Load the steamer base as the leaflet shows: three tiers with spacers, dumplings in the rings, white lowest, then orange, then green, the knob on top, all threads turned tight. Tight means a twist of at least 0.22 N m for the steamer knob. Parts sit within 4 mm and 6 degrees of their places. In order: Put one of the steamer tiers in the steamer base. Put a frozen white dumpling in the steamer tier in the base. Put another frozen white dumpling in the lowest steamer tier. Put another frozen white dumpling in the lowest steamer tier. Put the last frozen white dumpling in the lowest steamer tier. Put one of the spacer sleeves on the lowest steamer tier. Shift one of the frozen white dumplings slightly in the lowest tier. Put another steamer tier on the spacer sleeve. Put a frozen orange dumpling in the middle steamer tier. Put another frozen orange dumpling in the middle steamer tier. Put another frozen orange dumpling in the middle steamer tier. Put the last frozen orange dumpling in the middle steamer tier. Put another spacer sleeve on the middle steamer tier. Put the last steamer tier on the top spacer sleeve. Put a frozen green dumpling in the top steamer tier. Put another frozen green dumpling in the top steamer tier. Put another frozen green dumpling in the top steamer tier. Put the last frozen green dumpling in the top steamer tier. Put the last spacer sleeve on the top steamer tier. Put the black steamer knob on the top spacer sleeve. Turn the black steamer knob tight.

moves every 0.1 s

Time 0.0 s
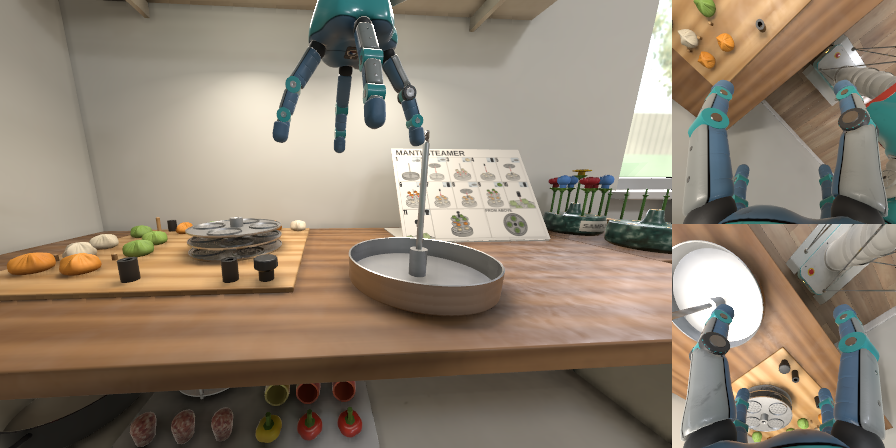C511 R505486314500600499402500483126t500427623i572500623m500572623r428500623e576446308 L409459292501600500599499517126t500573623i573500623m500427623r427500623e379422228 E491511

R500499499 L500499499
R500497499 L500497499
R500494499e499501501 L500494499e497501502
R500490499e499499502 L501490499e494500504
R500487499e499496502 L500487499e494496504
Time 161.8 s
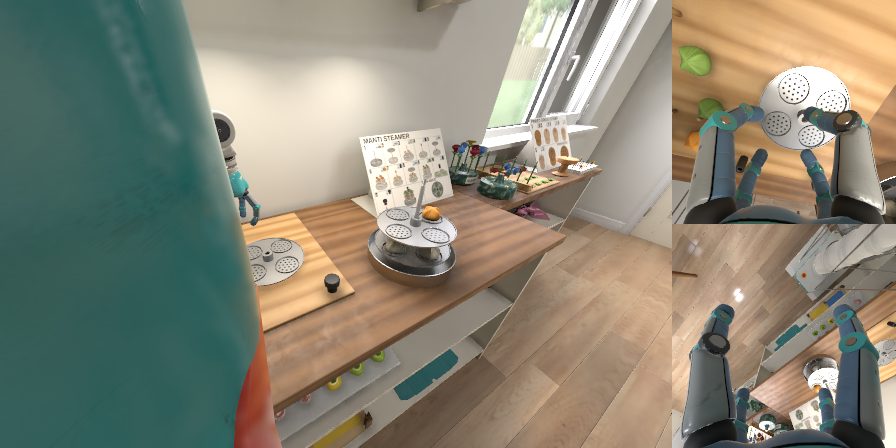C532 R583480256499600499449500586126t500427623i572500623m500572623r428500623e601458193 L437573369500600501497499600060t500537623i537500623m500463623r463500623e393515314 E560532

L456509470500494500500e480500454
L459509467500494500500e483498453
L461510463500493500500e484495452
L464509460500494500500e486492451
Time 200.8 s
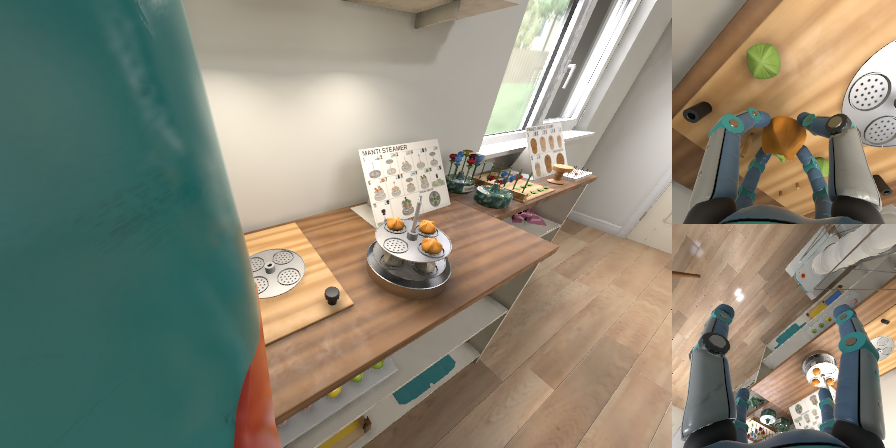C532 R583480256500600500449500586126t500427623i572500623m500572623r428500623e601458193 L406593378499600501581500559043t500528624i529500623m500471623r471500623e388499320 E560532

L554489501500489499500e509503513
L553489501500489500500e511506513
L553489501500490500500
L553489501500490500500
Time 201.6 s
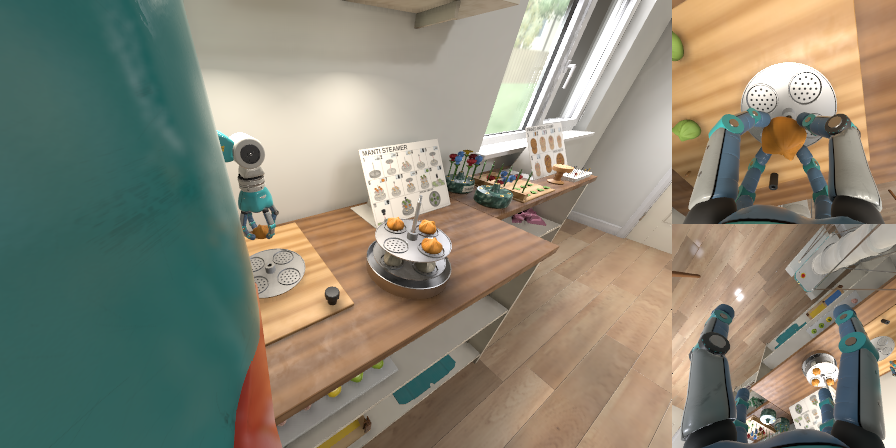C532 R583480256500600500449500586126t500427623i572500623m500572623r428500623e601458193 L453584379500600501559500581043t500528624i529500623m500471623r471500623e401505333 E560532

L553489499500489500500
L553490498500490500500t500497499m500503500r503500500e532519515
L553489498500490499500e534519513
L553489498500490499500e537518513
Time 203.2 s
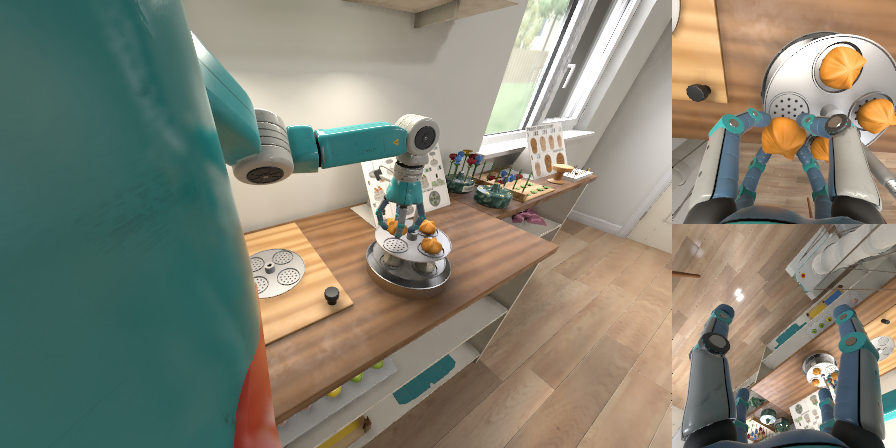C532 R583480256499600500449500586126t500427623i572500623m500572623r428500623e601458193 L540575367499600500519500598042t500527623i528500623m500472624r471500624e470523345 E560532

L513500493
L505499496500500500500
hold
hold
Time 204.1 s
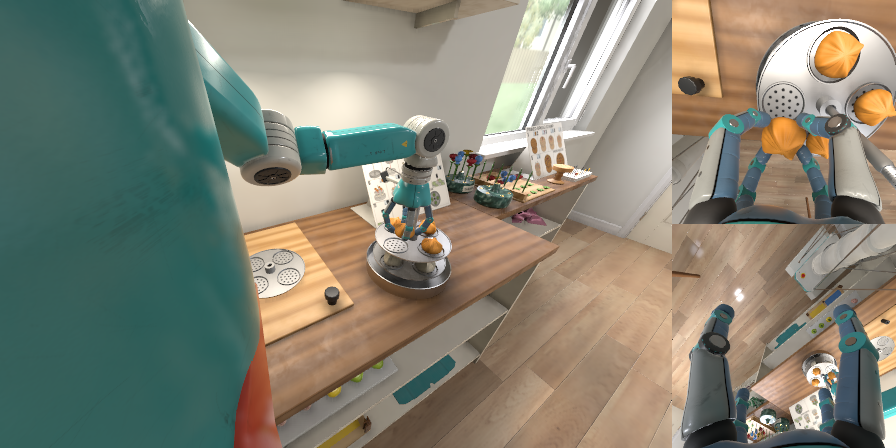C532 R583480256500600500449500586126t500427623i572500623m500572623r428500623e601458193 L542575366500600500519500598042t500527623i528500623m500472624r471500624e473523344 E560532

L495511506
L491522511
L492525509
L496520504
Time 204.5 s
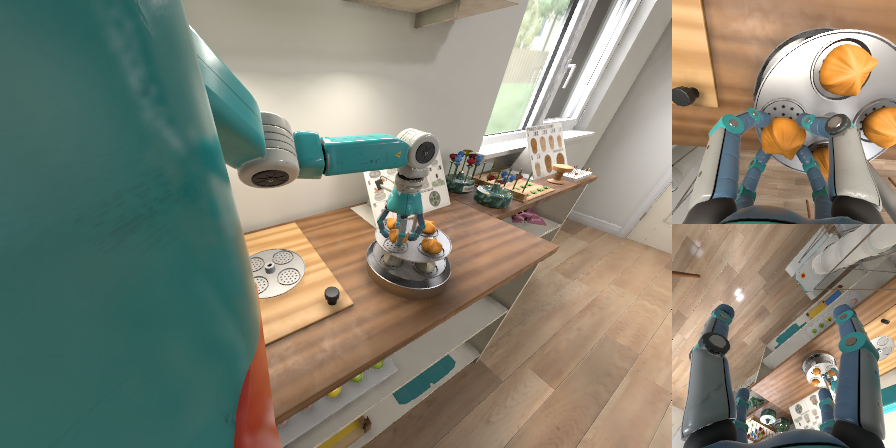C532 R583480256500600500449500586126t500427623i572500623m500572623r428500623e601458193 L540583369500600500519500598042t500527623i528500623m500472624r471500624e473524343 E560532

L498513501
L499505500
L498500500500502500500
L498500501500504500500
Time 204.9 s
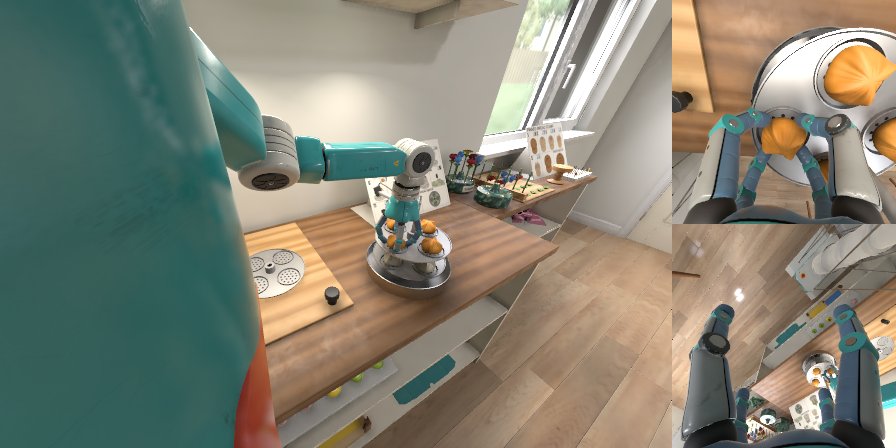C532 R583480256500600500449500586126t500427623i572500623m500572623r428500623e601458194 L540587370500600500520500598042t500527623i528500623m500472624r471500623e473525342 E560532

L498500502500505500500
L498500502500504500500
L498499501500503500500
hold
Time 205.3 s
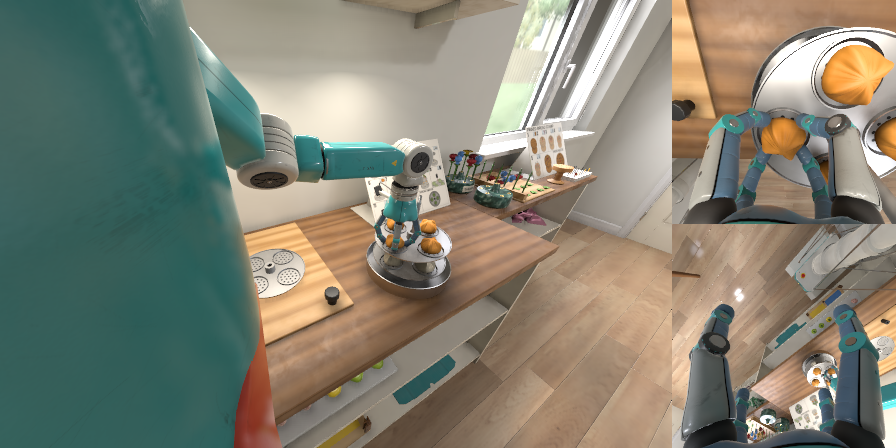C532 R583480256500600500449500586126t500427623i572500623m500572623r428500623e601458193 L539587370500600500526500597041t500527623i528500623m500472624r471500623e473524343 E560532

hold
hold
L500499500
L500498500
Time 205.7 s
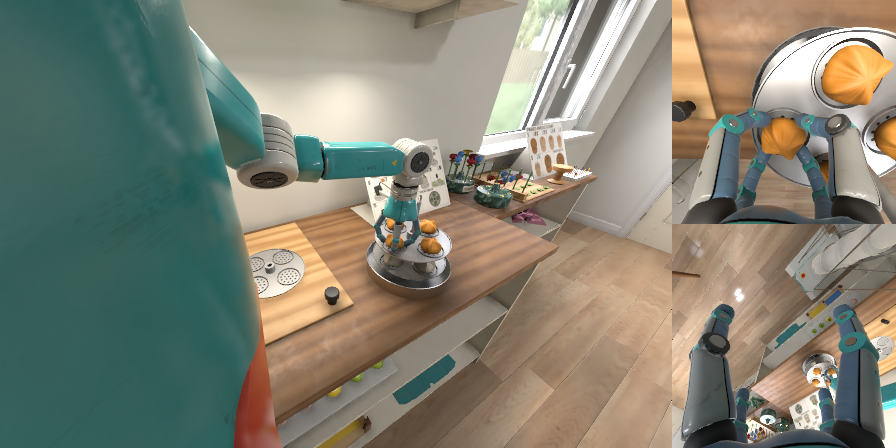C532 R583480256500600500449500586126t500427623i572500623m500572623r428500623e601458193 L539587371500600500526500597041t500527623i528500623m500472624r471500623e473524343 E560532

L500497499500498500500
L500496499500497500500
hold
hold
hold
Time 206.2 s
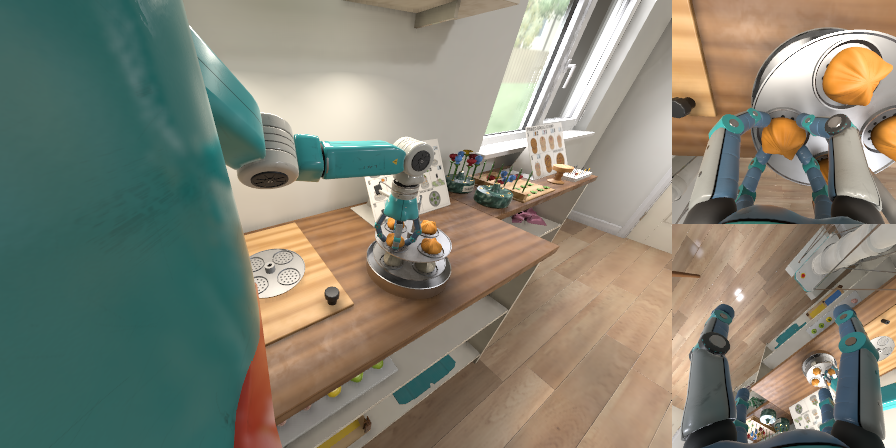C532 R583480256500600500449500586126t500427623i572500623m500572623r428500623e601458193 L539586370500600500524500597042t500527623i528500623m500472624r471500623e473524343 E560532

L499498499t500499499i498500499m500502499r502500499
Lt500499500i499500500m500501500r501500500
Lt500502500i502500500m500498500r498500500
Lt500503500i503500500m500497500r497500500
Lt500504500i505500500m500496500r496500500
Lt500508500i508500500m500492500r492500500
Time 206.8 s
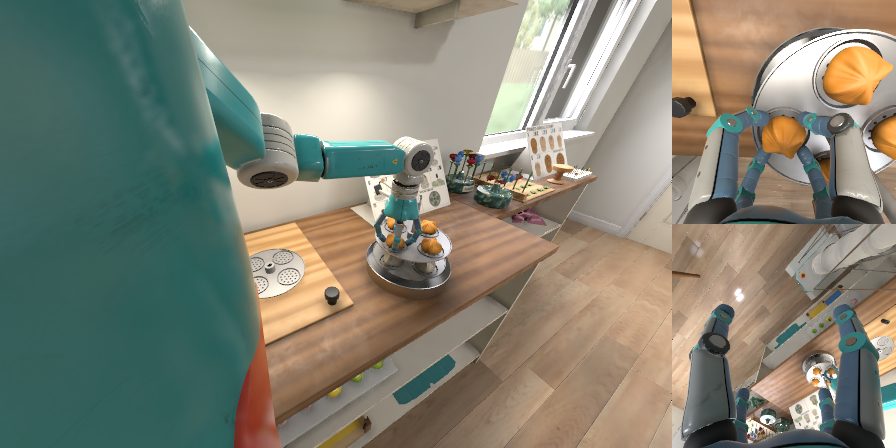C532 R583480256500600500449500586126t500427623i572500623m500572623r428500623e601458193 L539586370500600500524500597047t500530623i531500623m500469624r469500624e473524343 E560532

Li506500500r494500500
Lt500505500
hold
hold
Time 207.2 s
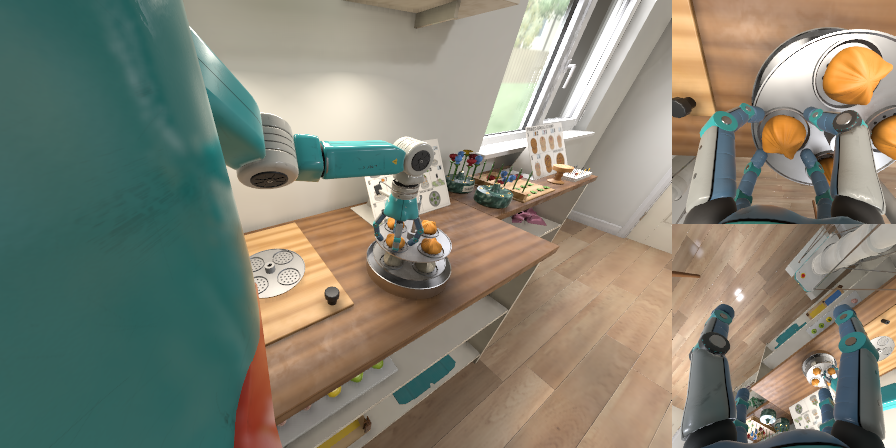C532 R583480256500600500449500586126t500427623i572500623m500572623r428500623e601458193 L539586370500600500524500597061t500537623i537500623m500463624r463500624e473524343 E560532

L499491499
L499476499
L492468502m500501500
L478471508500499500500e478496508
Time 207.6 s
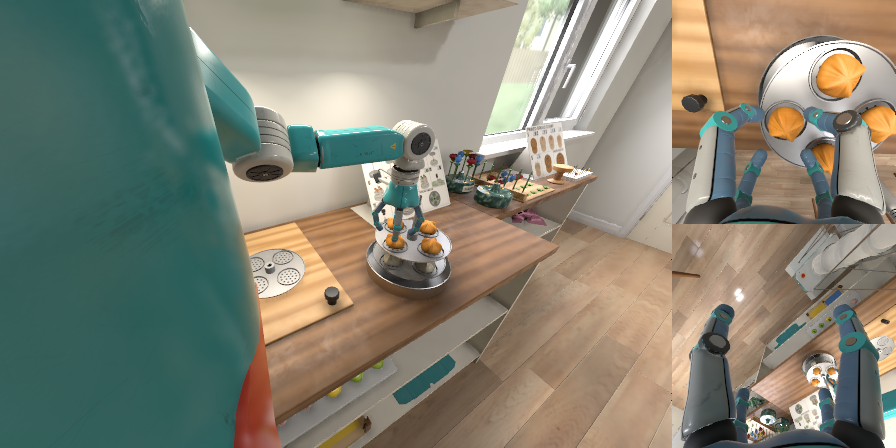C532 R583480256499600500449500586126t500427623i572500623m500572623r428500623e601458193 L537576371500600500524500597061t500537623i537500623m500463624r463500624e470522345 E560532

L463481511
L454491511
L451499506500499500500
L451505497
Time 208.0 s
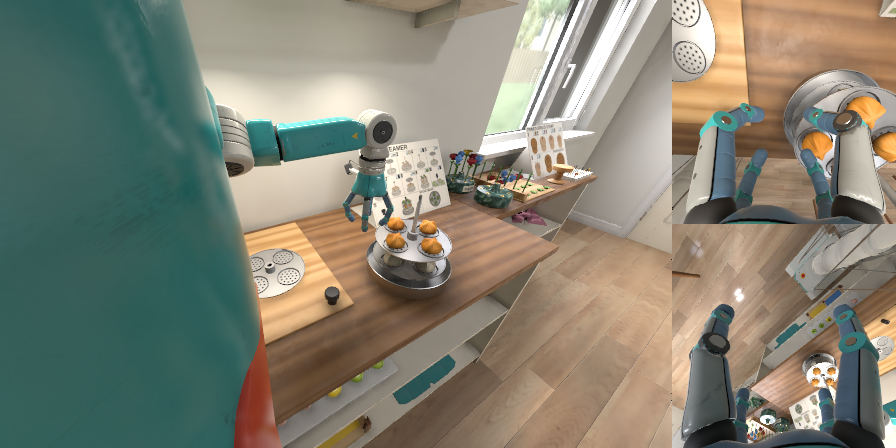C532 R583480256499600500449500586126t500427623i572500623m500572623r428500623e601458193 L518574374500600501522499598060t500537623i537500623m500463624r463500624e453521347 E560532

L453508487
L454510480499499500500e453504487
L455512476e455504483
L457513474
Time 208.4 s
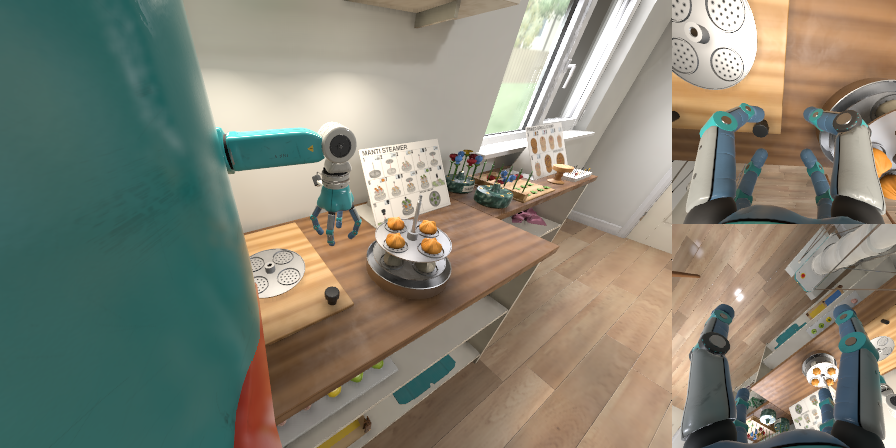C532 R583480256499600500449500586126t500427623i572500623m500572623r428500623e601458193 L498579366500600500521500598060t500537623i537500623m500463624r463500624e432522342 E560532

L458512474500499500500
L459512473
L460512471
L461513470
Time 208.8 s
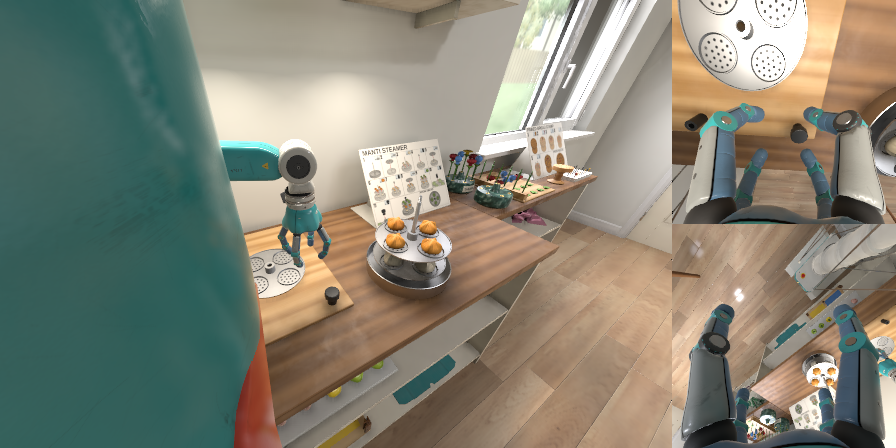C532 R583480256499600500449500586126t500427623i572500623m500572623r428500623e601458193 L481585353500600500520500598060t500537623i537500623m500463624r463500624e414520333 E560532

L462513469500499500500
L463513467
L464513465e469495469
L466513465500499500500
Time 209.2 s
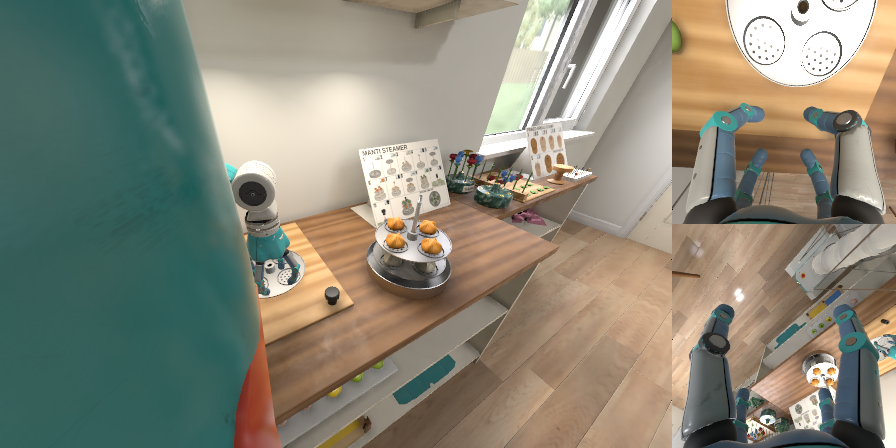C532 R583480256500600500449500586126t500427623i572500623m500572623r428500623e601458193 L465591339500600500519500598060t500537623i537500623m500463624r463500624e400517321 E560532

L468512466
L469512466499499500500
L474510472
L481507479
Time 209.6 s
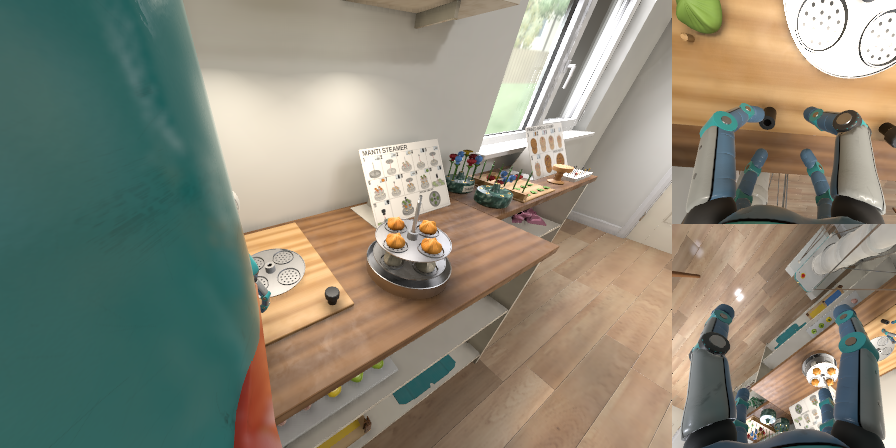C532 R583480256500600500449500586126t500427623i572500623m500572623r428500623e601458194 L453596326500600500518500598060t500537623i537500623m500463624r463500624e390514309 E560532

L488504487
L494502494
L498500498
hold
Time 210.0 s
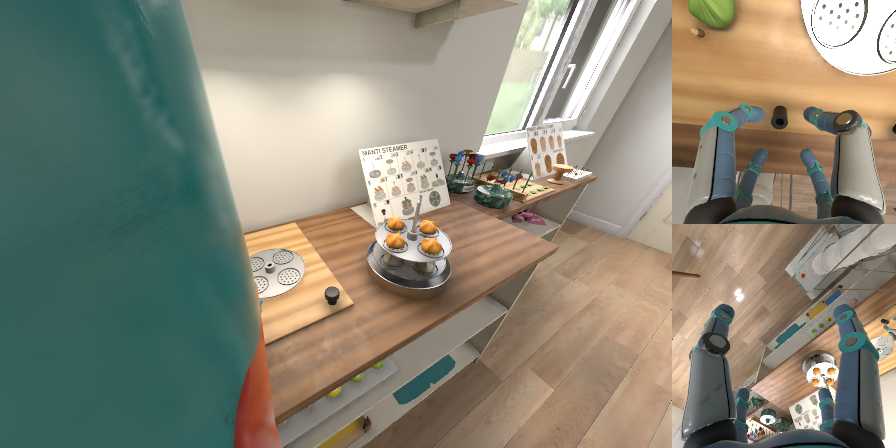C532 R583480256500600500449500586126t500427623i572500623m500572623r428500623e601458193 L451597324500600500518500598060t500537623i537500623m500463624r463500624e388513306 E560532

hold
hold
hold
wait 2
L500499500
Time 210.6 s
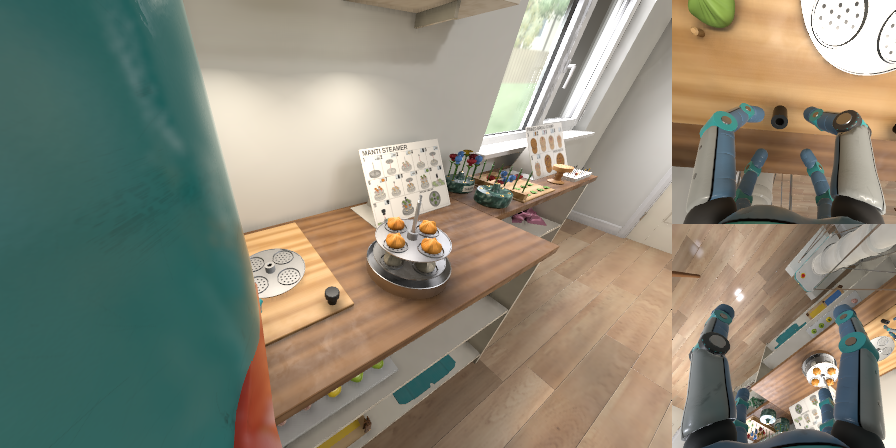C532 R583480256500600500449500586126t500427623i572500623m500572623r428500623e601458193 L451597324500600500518500598060t500537623i537500623m500463624r463500624e388513306 E560532

hold
hold
L499509497500499500500t500496500i496500500m500505500r505500500
L498519495t500490500i490500500m500506500r506500500
L498522495500499500500t500495500i495500500m500506500
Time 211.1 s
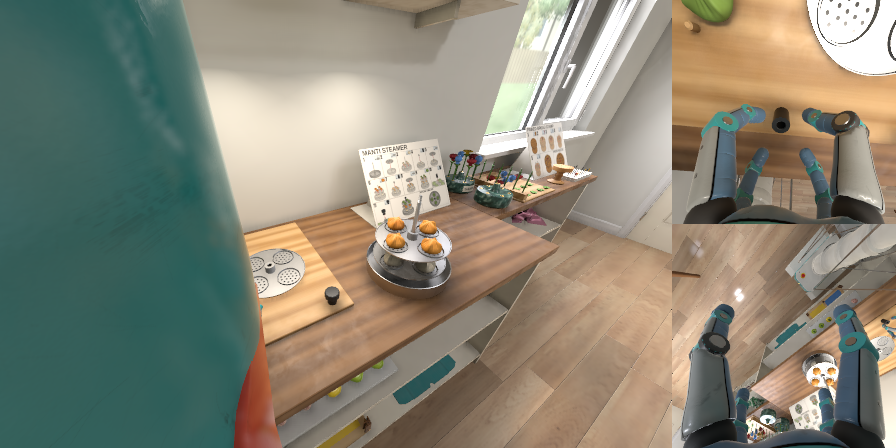C532 R583480256500600500449500586126t500427623i572500623m500572623r428500623e601458193 L451601323500600500517500599053t500533623i534500623m500466624r466500624e389515304 E560532

L499520498t500495500i495500500m500506500r506500500
L500517499m500503500r503500500
L499514500t500493498i490500497m500509497r509500497
L500508500t500498500i497500500m500503500r503500500
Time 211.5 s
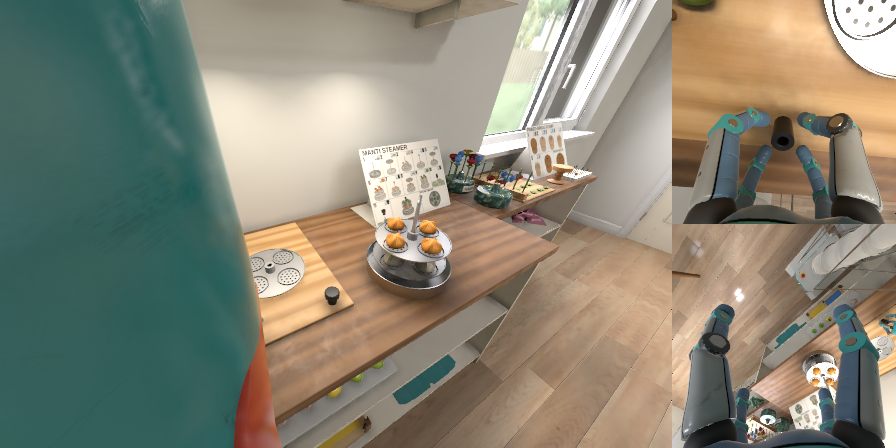C532 R583480256500600500449500586126t500427623i572500623m500572623r428500623e601458193 L450609322500600500516500599042t500527623i528500623m500472623r472500623e391519303 E560532

Lt500493498i490500497m500511496r511500496
Lt500501501i502500501m500499501r499500501
hold
Lt500499501i500500502m500500502r500500502
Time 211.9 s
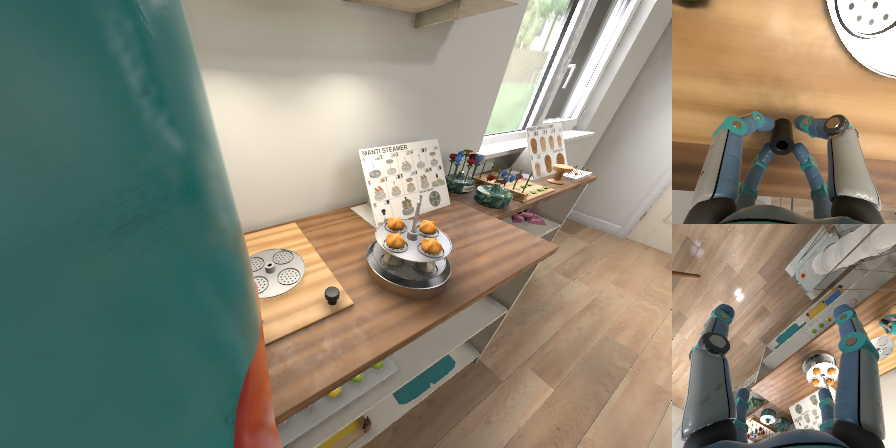C532 R583480256500600500449500586126t500427623i572500623m500572623r428500623e601458193 L451610322500600500516500599035t500525623i524500622m500476622r476500622e391520302 E560532

Lt500496501i497500501m500503501r503500501
Lt500495500m500505500r505500500
Lt500495500i495500500m500506500r505500500
Lt500494500i495500500m500506500r505500500
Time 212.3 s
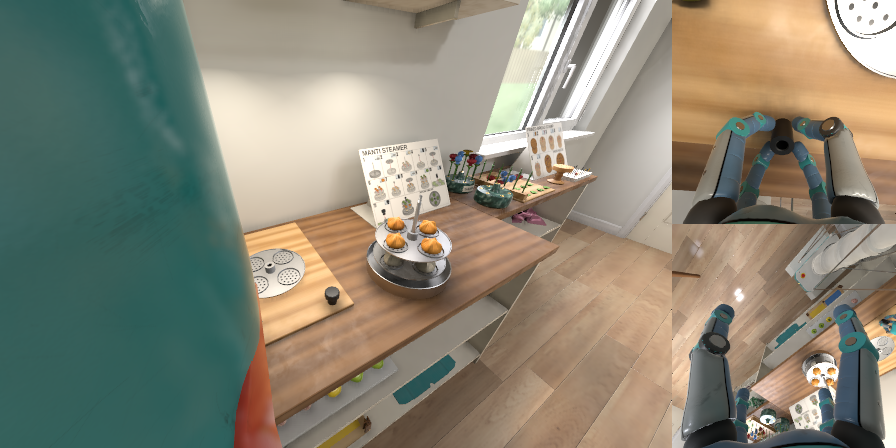C532 R583480256500600500449500586126t500427623i572500623m500572623r428500623e601458193 L450610322500600500516500599027t500520623i521500623m500480623r479500623e391520302 E560532

Lt500495500i495500500m500505500r505500500
Lt500495500i494500500m500506500r505500500
Lt500500499i499500500m500501500r506500500
Lt500500499m500501499r505500500
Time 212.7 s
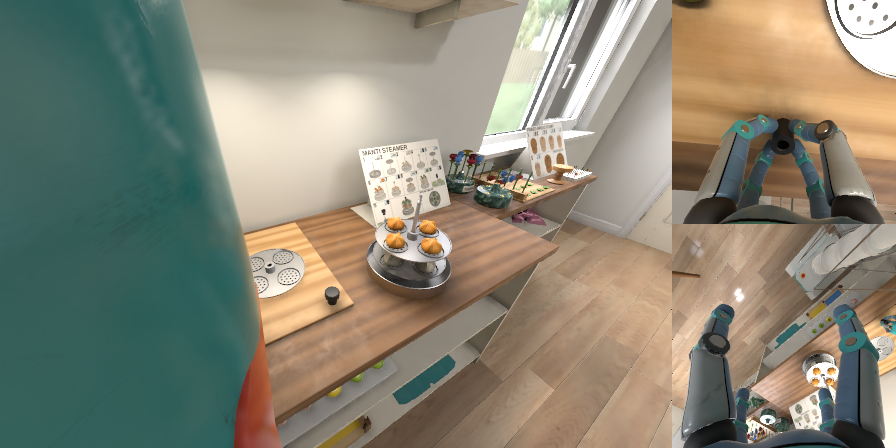C532 R583480256500600500449500586126t500427623i572500623m500572623r428500623e601458194 L450610322500600500516500599021t500517624i518500624m500483624r484500624e391520302 E560532

Lt500497499i496500499m500504498r502500499
Lt500493498i490500496m500510496r505500497
Lr505500497
L499497499m500509497r506500497
L499484499
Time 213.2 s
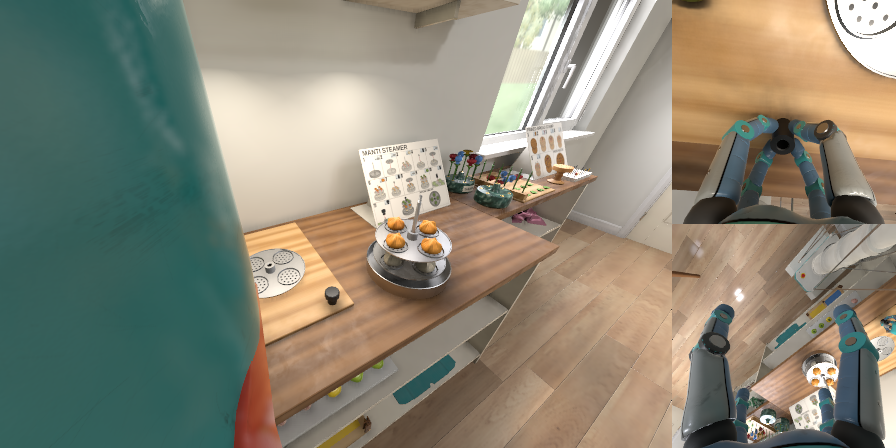C532 R583480256500600500449500586126t500427623i572500623m500572623r428500623e601458193 L450610322500600500516500599019t500516624i518500624m500483624r485500623e391519302 E560532

L501470501
L509462508500501500500
L517461516500502500500e502489524
L526467524500503500500i490500496m501509496r506500497e512497531
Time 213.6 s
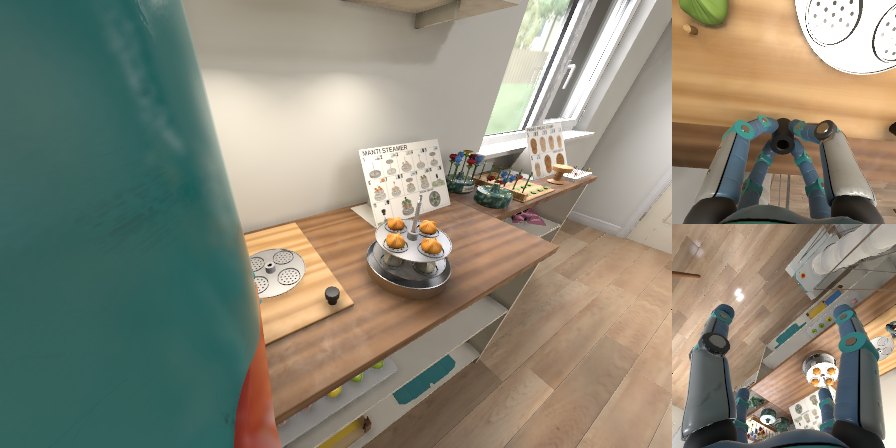C532 R583480256500600500449500586126t500427623i572500623m500572623r428500623e601458194 L454595326500600500518500598019t500516624i518500624m500484624r485500623e390514308 E560532

L531474528500504500500t500494497m501510496r507500497e520504533
L534476530500504500500m501510496
L535476530500504500500m501510496
L535476529500504500500m501510495
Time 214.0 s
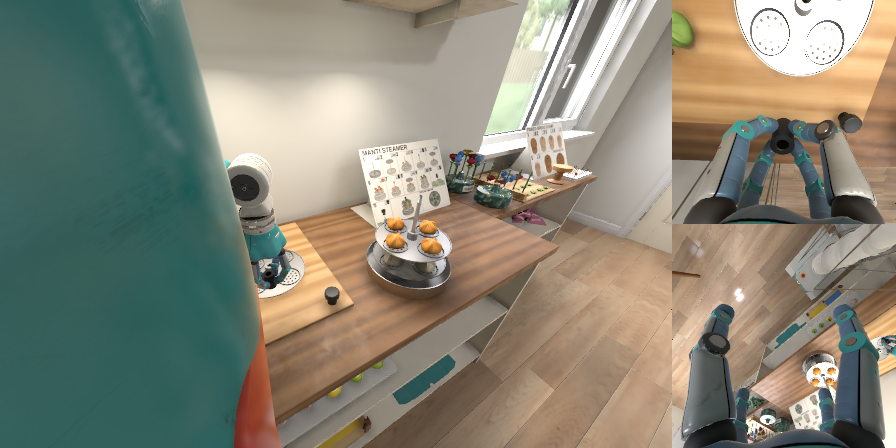C532 R583480256500600500449500586126t500427623i572500623m500572623r428500623e601458193 L468585338500600500523500597019t500516623i518500624m500484624r486500623e399516322 E560532

L536477529500504500500t500493497i489500495m501510495
L536477528500504500500m501510495
L537477527500504500500m501510495
L537477526500504500500m501510496
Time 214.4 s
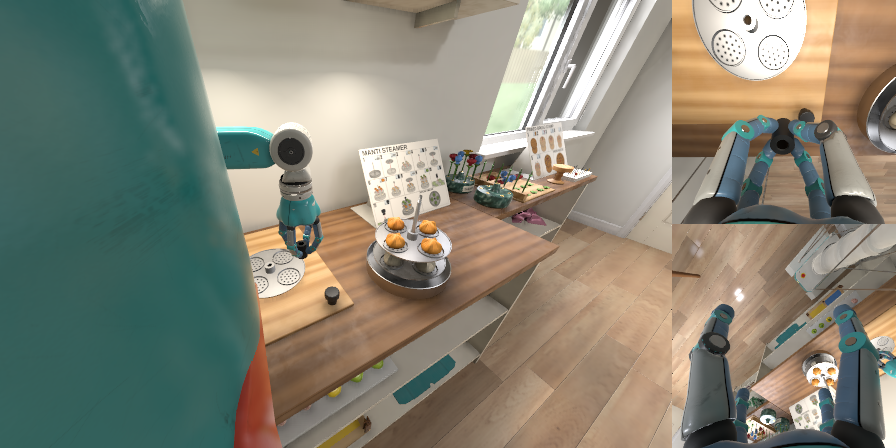C532 R583480256500600500449500586126t500427623i572500623m500572623r428500623e601458193 L484575351500600500529500596019t500516623i518500624m500484624r486500623e414518335 E560532

L538477525501504500500
L538478524501504500500m501510495
L539478524500504500500m501511495r507500496
L540477523500504500500m501511495
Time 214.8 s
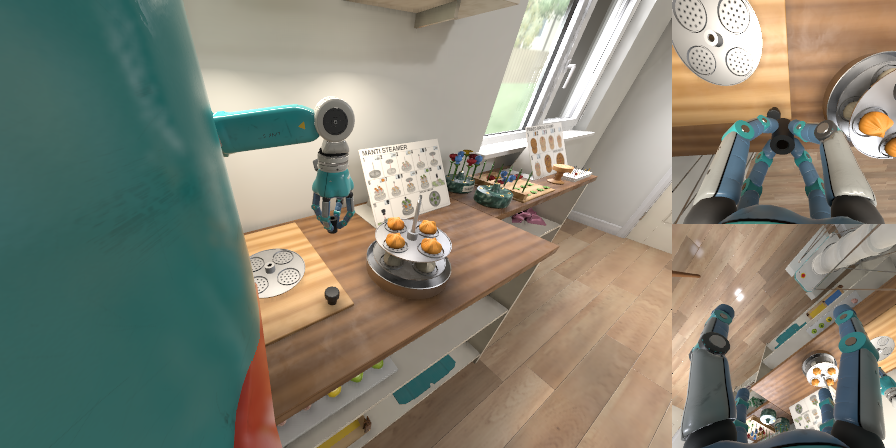C532 R583480256500600500449500586126t500427623i572500623m500572623r428500623e601458193 L501566362500600500535500594019t500516623i518500624m500484624r486500623e431517346 E560532

L540477522500504500500m501510495
L540477522500504499500m502510496r506500497
L540478521500504499500m502510496e542484515
L541478520501504500500i488500495m502510496
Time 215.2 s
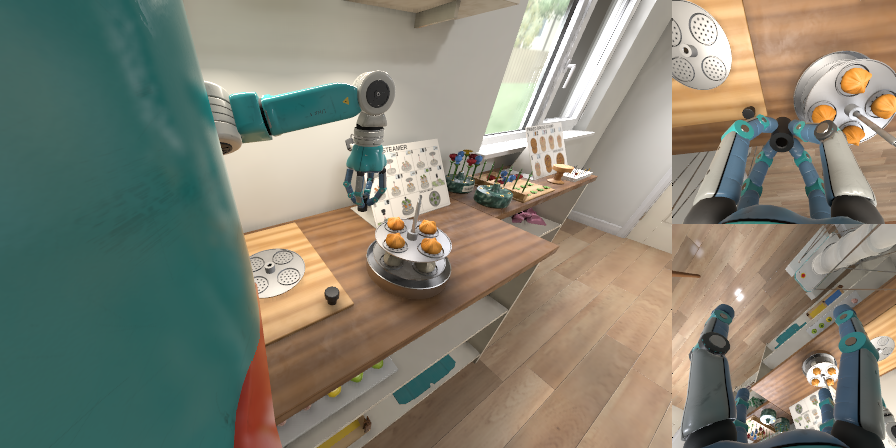C532 R583480256500600500449500586126t500427623i572500623m500572623r428500623e601458193 L519557371500600499541501591018t500516623i518500624m500484624r486500622e450512353 E560532

L542477519501504500500m502510496r505500498
L544480513500504500500m502510496
L546484506501504500500m502510495
L546491497501505499500m502510495
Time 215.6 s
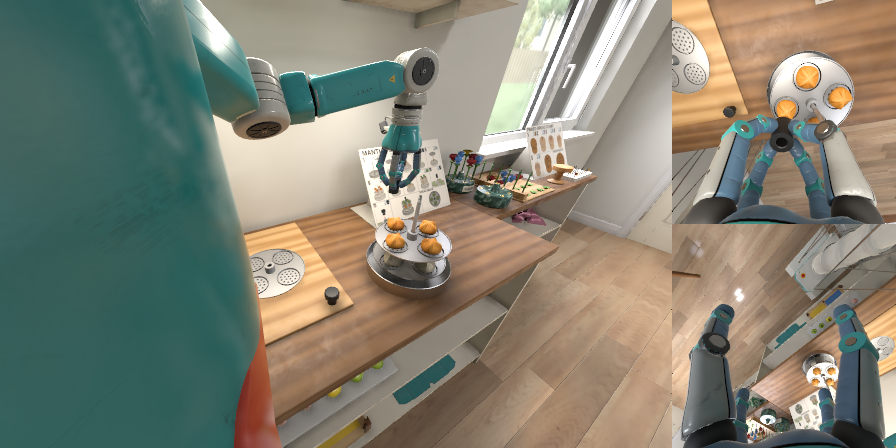C532 R583480256500600500449500586126t500427623i572500623m500572623r428500623e601458193 L539549377499600500546500589018t500516623i518500624m500484624r486500622e471506355 E560532

L541496490501504499500m502510495
L531499489501503500500m502510496
L521500490m502510496
L510500494500501499500i487500494m503510496
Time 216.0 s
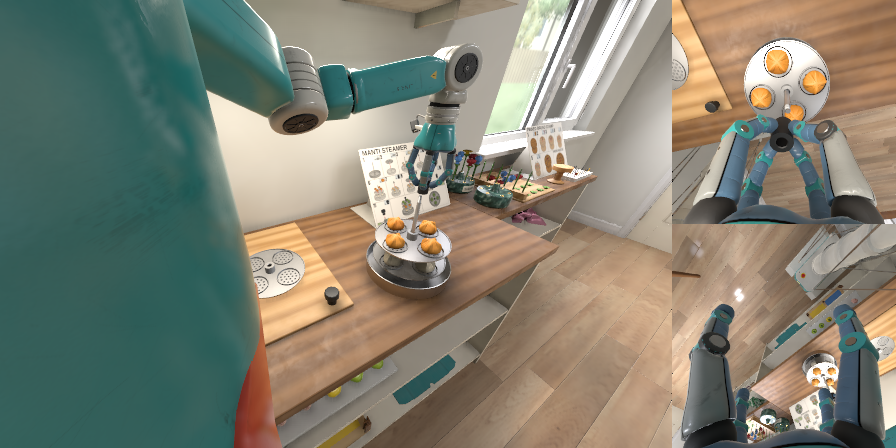C532 R583480256500600500449500586126t500427623i572500623m500572623r428500623e601458193 L553549374499600501551500586018t500516623i518500624m500484624r486500622e485504352 E560532

L503499497m503510495
Lm503510495r504500498
Lm503510495
Lm503510496
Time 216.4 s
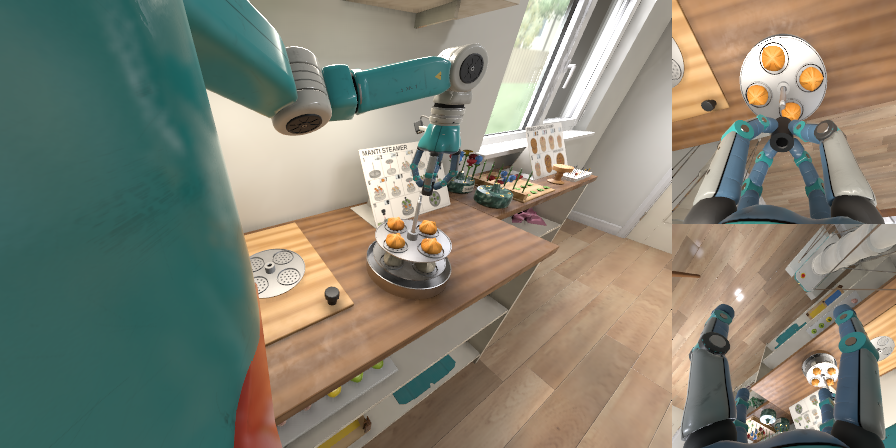C532 R583480256500600500449500586126t500427623i572500623m500572623r428500623e601458193 L554549373500600500551500586018t500516623i518500624m500484624r486500622e485504351 E560532

Lm503510496r504500499
Lm503510496
Lm503510496
Lm503510495
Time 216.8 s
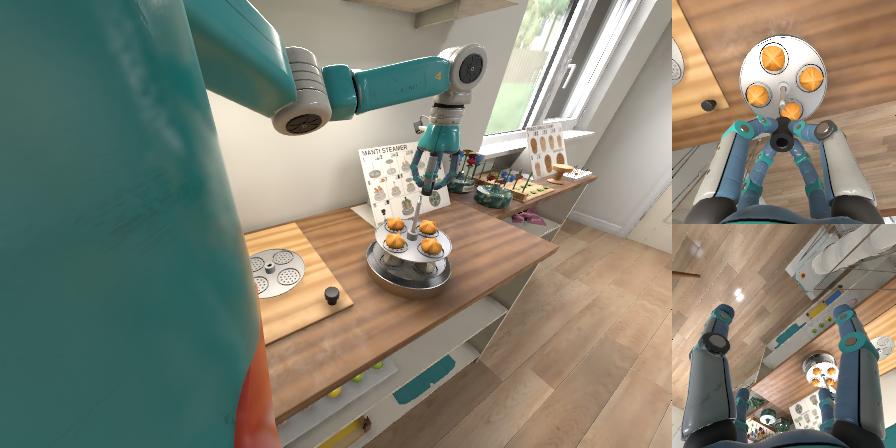C532 R583480256499600500449500586126t500427623i572500623m500572623r428500623e601458193 L554549373500600500551500586018t500516623i518500624m500484624r486500623e485504351 E560532

Lm503510495
Lt501493497m503510495
Lt501493497m503510496
Lt501493497m503510496
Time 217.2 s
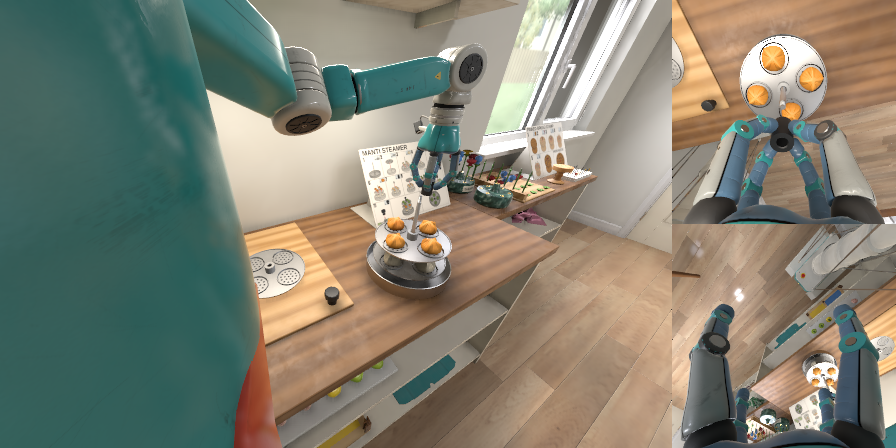C532 R583480256499600500449500586126t500427623i572500623m500572623r428500623e601458193 L554549373500600500551500586018t500516623i518500624m500484624r486500623e485504351 E560532

L500498499t501493497m503510496
L499500504500500501500t501493497m503510495
L497503512500500502500t501493497m503510495
L496506514t501493497m503510495
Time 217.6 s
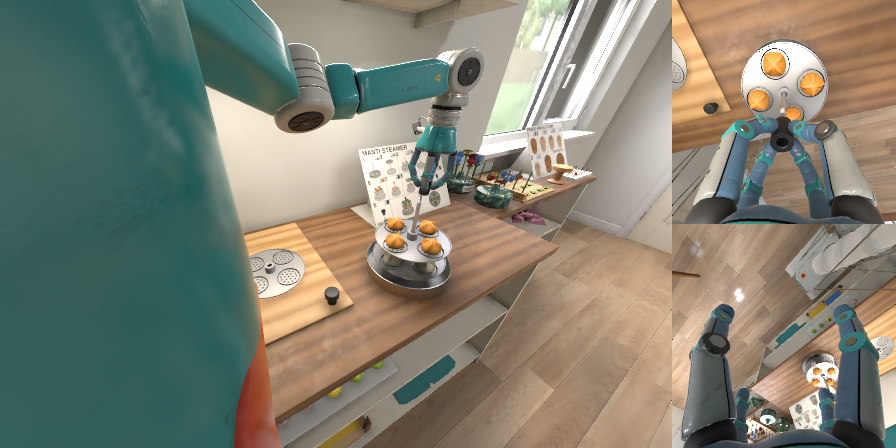C532 R583480256500600500449500586126t500427623i572500623m500572623r428500623e601458193 L554550376498600500551501586018t500516623i518500624m500484624r486500623e486503351 E560532

L497508507t501493497i487501494m503510496r504501498
L498513502t501493497i487501494m503510496r504501498
L499519499t501493497i487501494m503510496r504501498
L500523499500500499500t501493497i487501494m503510496r504501499
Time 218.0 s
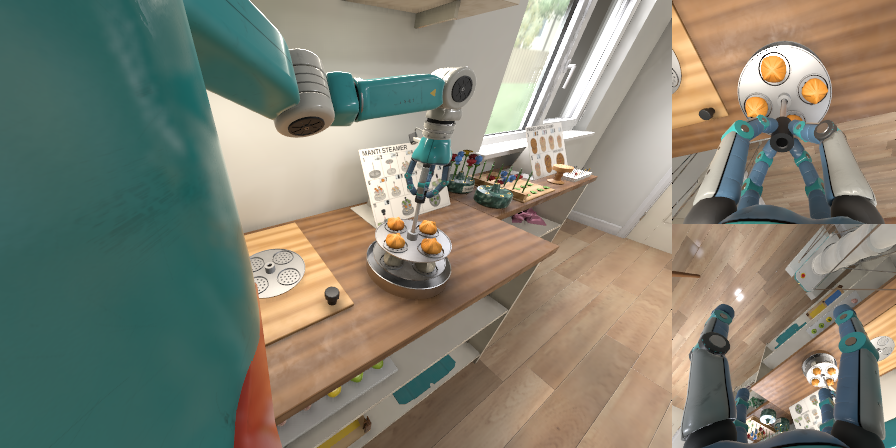C532 R583480256500600500449500586126t500427623i572500623m500572623r428500623e601458193 L553557377499600500551501586018t500516623i518500624m500484624r486500623e487505351 E560532

L499523499501500496500t501493497i487501494m503510496r504501499
L498520500502500492500t501493497i487501494m503510496r504501499
L497516499503500487500t501493497i487501494m503510495r504501498e474521499
L497513499504500483500t501493497i487501494m503510495r504501498
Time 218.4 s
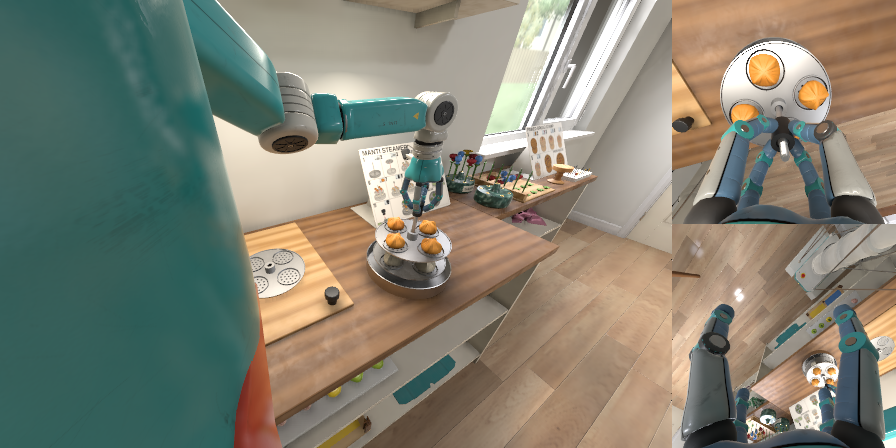C532 R583480256499600500449500586126t500427623i572500623m500572623r428500623e601458193 L553566377513599504550490586018t500516624i518500624m500484624r486500623e480511350 E560532

L498513499504501481500t501493497i487501494m503510495r504501498
L498513498504501481500t501493497i487501494m503509496r504501498
L498514498504500481500i487501494m503509496r504501498
L499513498504500482500i487501495m503509497r504501498
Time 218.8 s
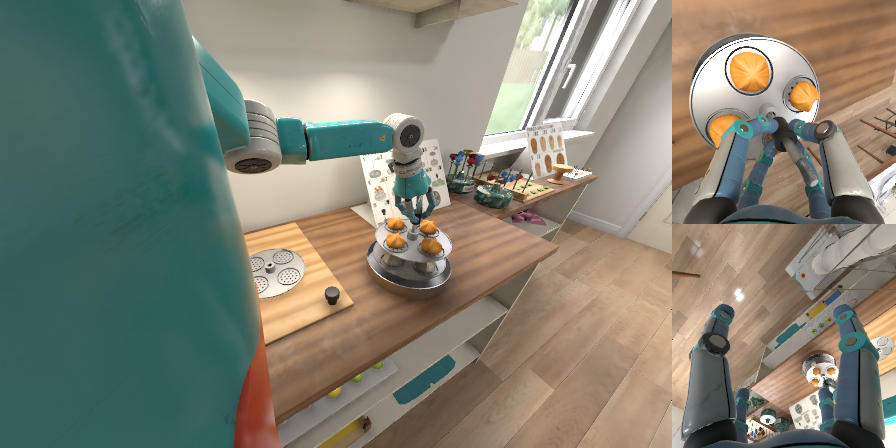C532 R583480256500600500449500586126t500427623i572500623m500572623r428500623e601458193 L552572377539592510545471584019t500517624i518500623m500484623r485500623e465520348 E560532

L499513498504500483500t501492496i487501495m503508497r505501498
L500513498503500487500t501492496i488501495m503508497r505501498
L501515498501500493500t501491496i488501495m503508497r505501498
L501512498500501497500t501491496i488501495m503508497r506501497
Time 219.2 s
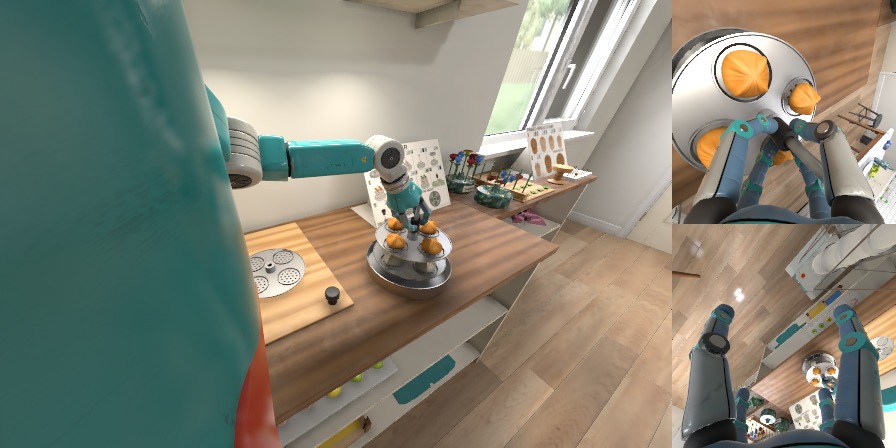C532 R583480256500600500449500586126t500427623i572500623m500572623r428500623e601458193 L552577378552584513540462583020t500518625i518500623m500484623r484500624e458525344 E560532

L502506498i488501495m503508497r506501497
Li488501495m503508497r506501497
Li488501495m503508497r506502497
Li488502496m503507497r506502497
Lt500495498i494501498m501504499r503501499
Lt500499500i499500500m500501500r499500500
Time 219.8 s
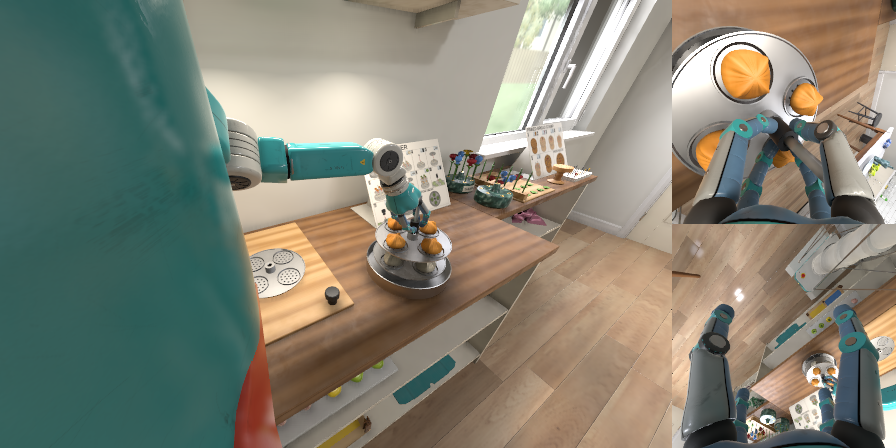C532 R583480256500600500449500586126t500427623i572500623m500572623r428500623e601458193 L552578378552584513541462583020t500518625i518500623m500484623r485500624e457526344 E560532

Lt500502500i501500500m500499500r498500500
Lt500503500i503500500m500497500r497500500
Lt500504500i503500500m500496500r496500500
Lt500507499i507500500m500492500r492500500
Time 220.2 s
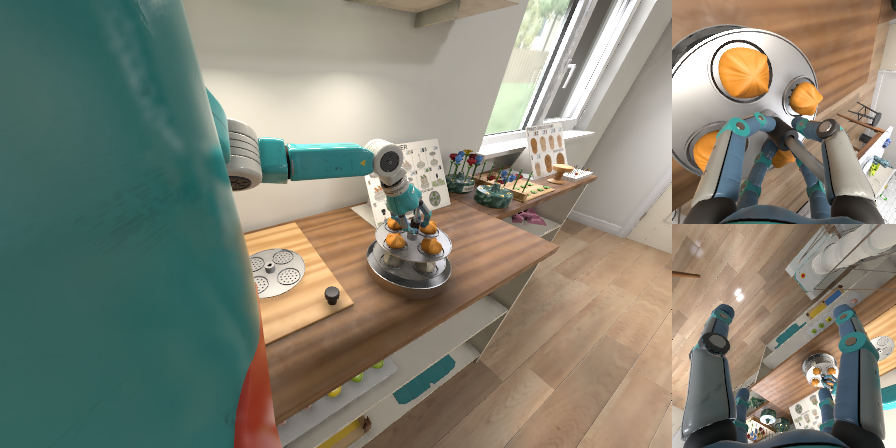C532 R583480256500600500449500586126t500427623i572500623m500572623r428500623e601458193 L553578377553584513541462583026t500521625i522500623m500482624r482500624e457526344 E560532

Li508500500
L499499500t500503499i508500500
Lt500500499i502500500
Li497500500
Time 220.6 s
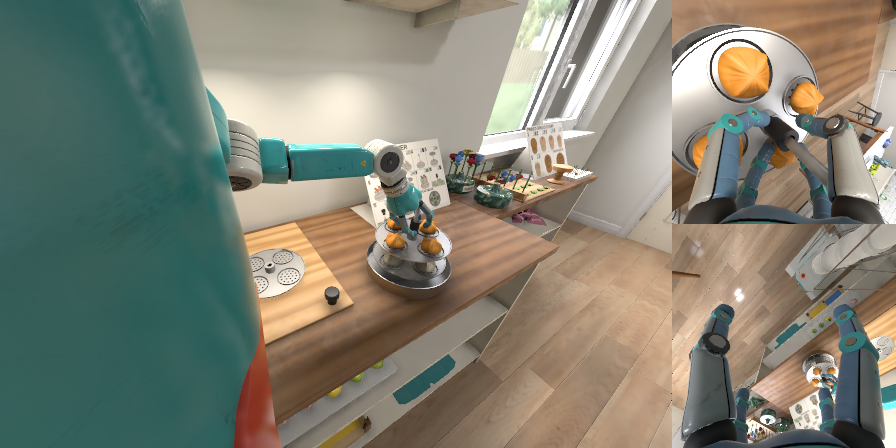C532 R583480256500600500449500586126t500427623i572500623m500572623r428500623e601458193 L553578377553584513541462583037t500526624i530500623m500475624r475500624e457526344 E560532

L499492499
L497482499
L487477497
L471481493500499501500
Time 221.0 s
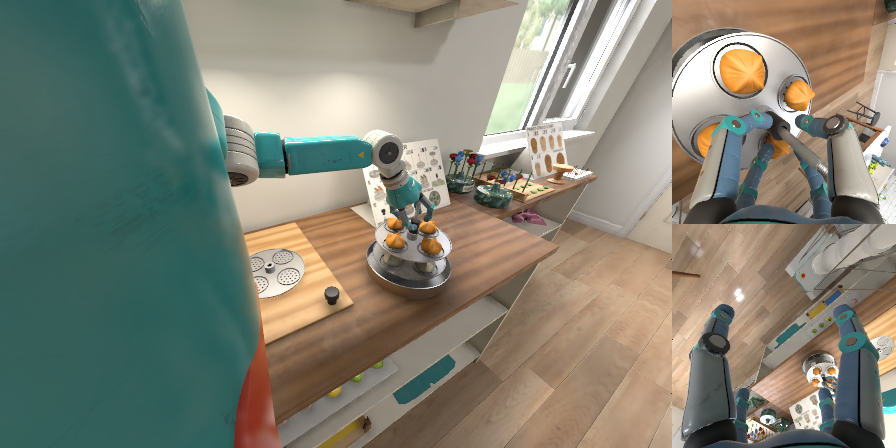C532 R583480256499600500449500586126t500427623i572500623m500572623r428500623e601458193 L551573377553584513541462583037t500525623i526500623m500475624r475500624e454524345 E560532

L458482490498497502500
L454479489496495504500
L452481490494494507500
L450491493493493508500e465488498
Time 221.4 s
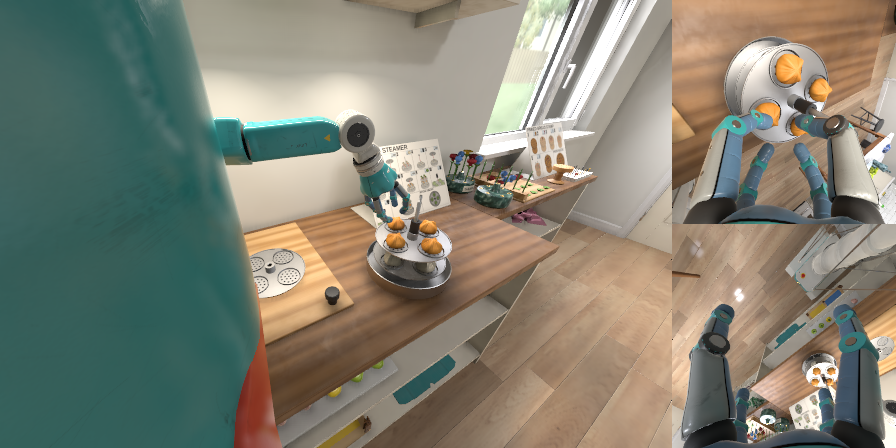C532 R583480256500600500449500586126t500427623i572500623m500572623r428500623e601458194 L532565372547588512537468587037t500525623i525500623m500475624r475500624e437519346 E560532

L449503497493492509500
L450512500494492509500
L451517502495492508500
L451520502495492508500
